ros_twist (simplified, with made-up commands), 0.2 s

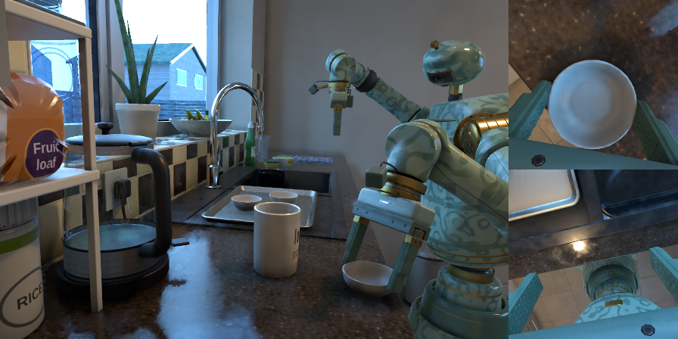R 447 3 218, 0 0 -100, 0 -100 0, 110. L 396 632 31, 28 24 -93, 64 -77 0, 83. Camera 475 1166 267, 20 -97 -16, -98 -21 3

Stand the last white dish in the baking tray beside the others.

right_twist: {linear: {x: 0.000, y: 0.000, z: 0.000}, angular: {x: 0.00, y: 0.00, z: 0.00}}
right_gripper: {position: 0.110}
left_twist: {linear: {x: -0.001, y: -0.001, z: 0.018}, angular: {x: 0.00, y: 0.00, z: 0.00}}
left_gripper: {position: 0.073}
